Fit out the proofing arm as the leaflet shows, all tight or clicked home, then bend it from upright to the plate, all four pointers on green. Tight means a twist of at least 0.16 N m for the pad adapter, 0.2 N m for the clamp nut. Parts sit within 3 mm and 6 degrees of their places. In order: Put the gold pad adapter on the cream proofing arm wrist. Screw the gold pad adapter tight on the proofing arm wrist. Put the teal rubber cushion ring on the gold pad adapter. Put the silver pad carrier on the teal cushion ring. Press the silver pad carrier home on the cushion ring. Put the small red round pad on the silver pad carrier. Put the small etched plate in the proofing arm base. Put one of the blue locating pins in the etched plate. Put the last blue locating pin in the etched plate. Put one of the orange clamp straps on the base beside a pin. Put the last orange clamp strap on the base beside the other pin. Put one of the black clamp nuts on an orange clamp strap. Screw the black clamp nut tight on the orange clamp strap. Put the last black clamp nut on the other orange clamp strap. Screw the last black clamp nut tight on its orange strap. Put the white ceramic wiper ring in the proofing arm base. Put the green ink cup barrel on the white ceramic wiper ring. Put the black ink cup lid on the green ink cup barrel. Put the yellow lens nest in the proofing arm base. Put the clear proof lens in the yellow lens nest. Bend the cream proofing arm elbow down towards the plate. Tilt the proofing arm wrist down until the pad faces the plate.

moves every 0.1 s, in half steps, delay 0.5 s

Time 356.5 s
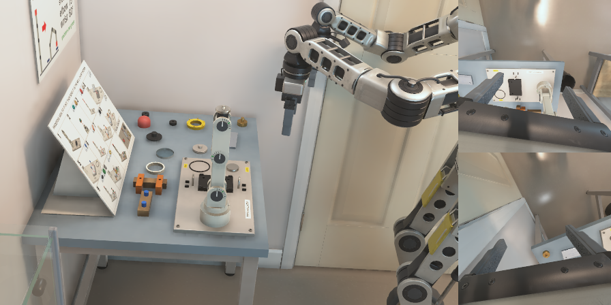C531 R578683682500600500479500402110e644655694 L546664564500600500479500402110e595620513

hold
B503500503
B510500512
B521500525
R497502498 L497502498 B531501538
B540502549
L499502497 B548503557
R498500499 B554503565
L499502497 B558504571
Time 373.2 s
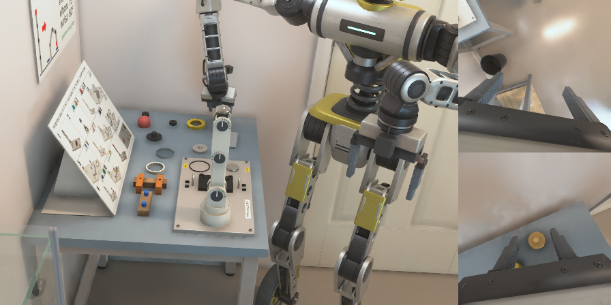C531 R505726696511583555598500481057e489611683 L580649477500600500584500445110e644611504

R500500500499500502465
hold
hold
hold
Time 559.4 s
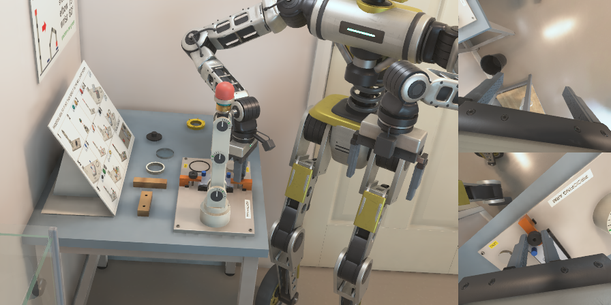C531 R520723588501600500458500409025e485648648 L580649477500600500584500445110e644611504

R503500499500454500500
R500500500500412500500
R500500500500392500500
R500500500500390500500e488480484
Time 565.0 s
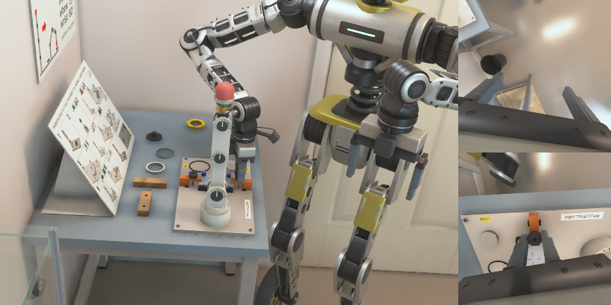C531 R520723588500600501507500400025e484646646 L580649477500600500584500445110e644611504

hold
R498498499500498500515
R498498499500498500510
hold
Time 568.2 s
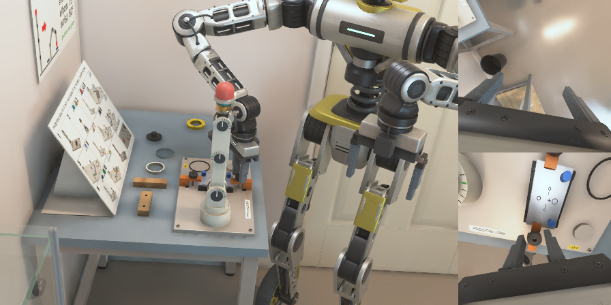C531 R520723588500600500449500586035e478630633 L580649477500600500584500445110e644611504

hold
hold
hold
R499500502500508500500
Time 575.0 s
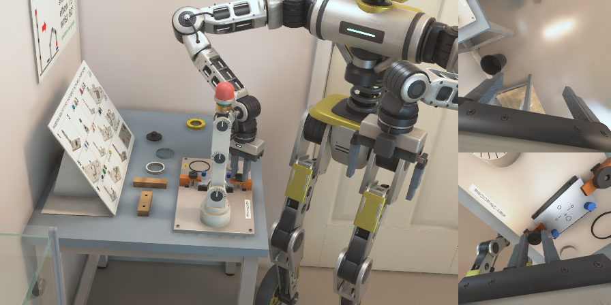C531 R520722588500600500414500551024e478628631 L580649477500600500584500445110e644611504

R500500500500610500500
R500500500500610500500e503514515
R500500500500610500500
R500500500500610500500
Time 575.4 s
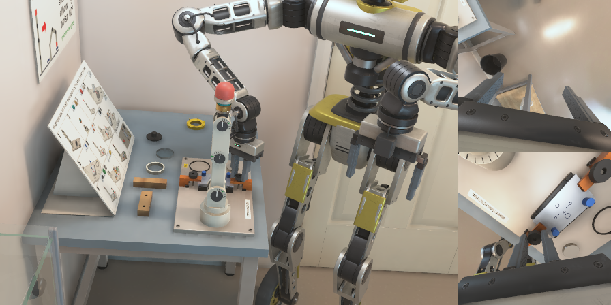C531 R520722588500600500429500571024e478630633 L580649477500600500584500445110e644611504

R500500500500612500500
R500500500500612500500
R500500500500610500500e504512509
R498500499500610500500
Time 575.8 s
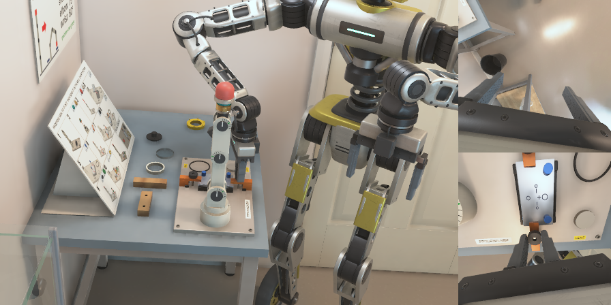C531 R520722588500600500494500600024e478633636 L580649477500600500584500445110e644611504

R498500499500610500500
R498500499500610500500
R498500499500612500500
R498500499500612500500
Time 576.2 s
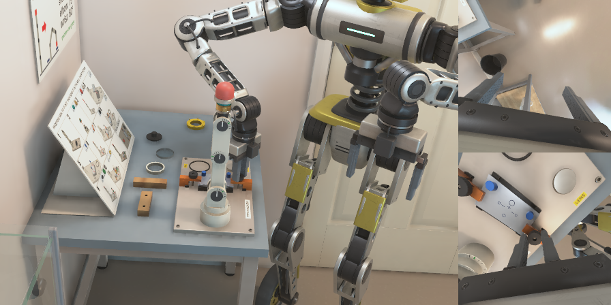C531 R520723588500600500570500571024e480637639 L580649477500600500584500445110e644611504

R498500499500610500500e506512510
R498500499500610500500
R498500499500610500500
R499500502500612500500
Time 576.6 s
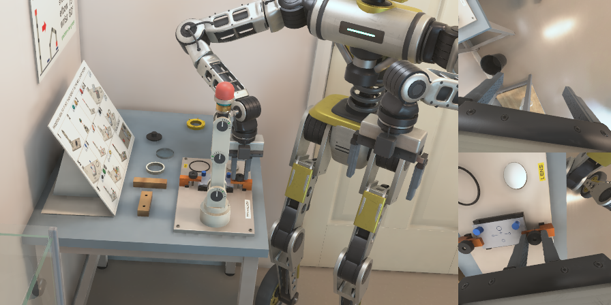C531 R520723588500600500600500497024e481640642 L580649477500600500584500445110e644611504

R500500500500612500500e506512510
R500500500500610500500
R500500500500602500500
R500500500500564500500
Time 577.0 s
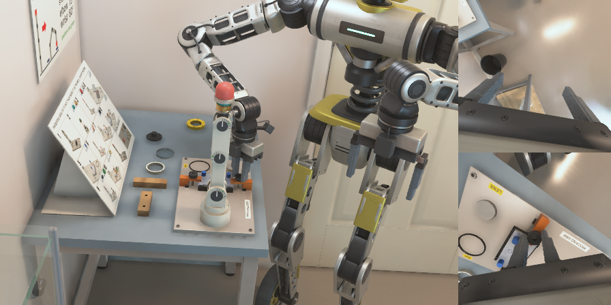C531 R520723588500600500556500417024e483645645 L580649477500600500584500445110e644611504

R500500500500522500500
hold
hold
R500500500500500500514
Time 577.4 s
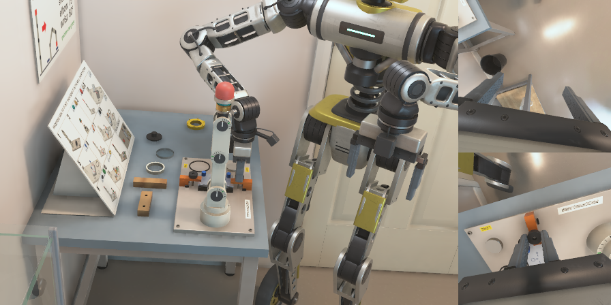C531 R520723588500600500486500401023e484647647 L580649477500600500584500445110e644611504

R500500500500500500512
hold
hold
R500500500500476500500
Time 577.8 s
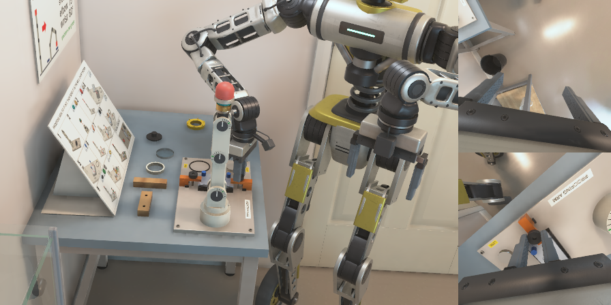C531 R520723588500600500459500409023e485648648 L580649477500600500584500445110e644611504

R500500500500432500500
R500500500500400500500e490482485
R502500501500390500500
R500500500500390500500
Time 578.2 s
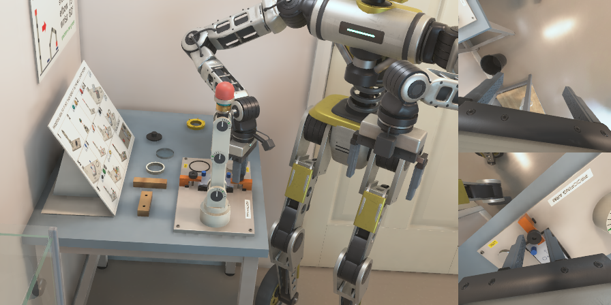C531 R520723588500600500459500409035e485648648 L580649477500600500584500445110e644611504

R500500500500390500500
R500500500500388500500e490482485
R500500500500388500500
R500498500500390500500
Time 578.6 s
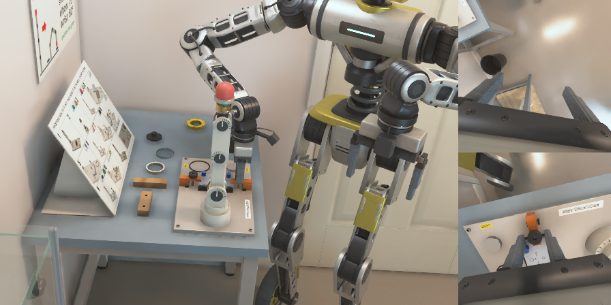C531 R520723588500600500523500403035e483645646 L580649477500600500584500445110e644611504

R500498500500390500500
R500500500500390500500
R500500500500390500500e494482483
R500500500500390500500
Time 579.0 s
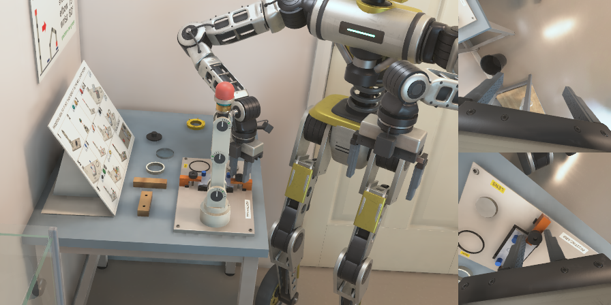C531 R520723588500600500582500443035e482643644 L580649477500600500584500445110e644611504

R501500498500390500500
R500500500500390500500
R500500500500388500500e494480483
R500500500500388500500
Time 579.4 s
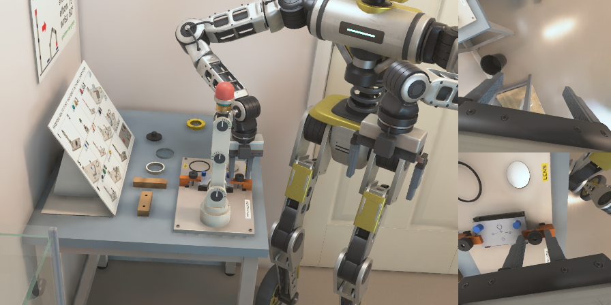C531 R520723588500600500598500522035e481640642 L580649477500600500584500445110e644611504

R500500500500390500500
R500500500500390500500
R500500500500390500500e495478481
R500500500500390500500
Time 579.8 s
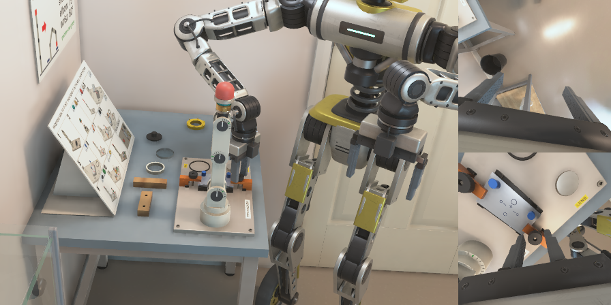C531 R520723588500600500549500587035e479636639 L580649477500600500584500445110e644611504

R500500500500390500500
R500500500500414500500
R500500500500458500500
R500500500
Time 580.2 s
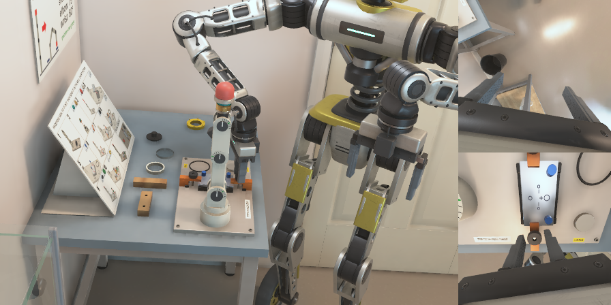C531 R520723588500600500459500591035e478631634 L580649477500600500584500445110e644611504

hold
R500500500500500500477
hold
R500500500
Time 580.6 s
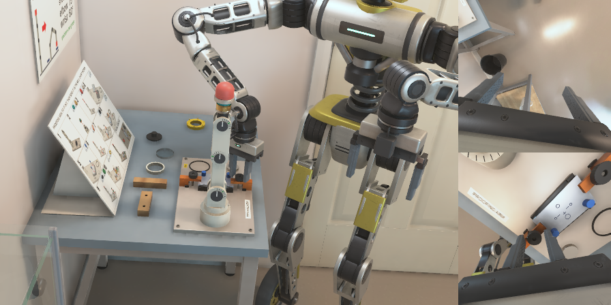C531 R520723588500600500415500553035e478628631 L580649477500600500584500445110e644611504

hold
R500500500500526500500
R500500500500570500500
R500500500500600500500e502516517
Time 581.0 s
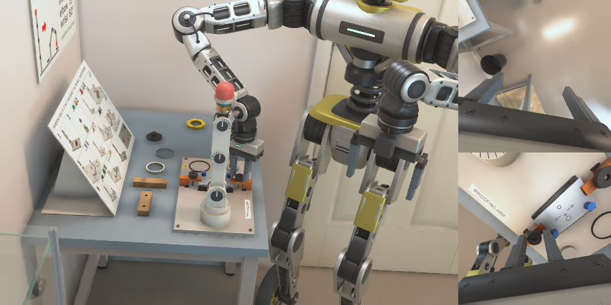C531 R520723588500600500414500551024e477628631 L580649477500600500584500445110e644611504

R500500500500610500500
R500500500500612500500
R500500500500610500500
R500500500500610500500
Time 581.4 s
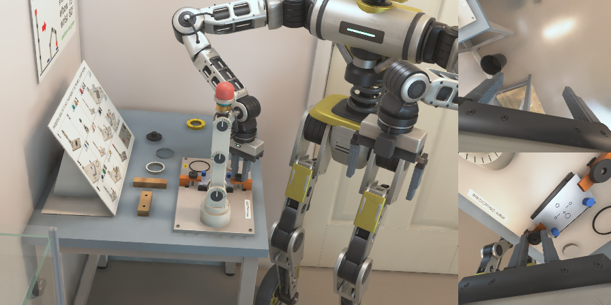C531 R520723588500600500423500563024e478628631 L580649477500600500584500445110e644611504

R500500500500610500500e505514512
R500500500500610500500
R500500500500612500500
R498500499500612500500
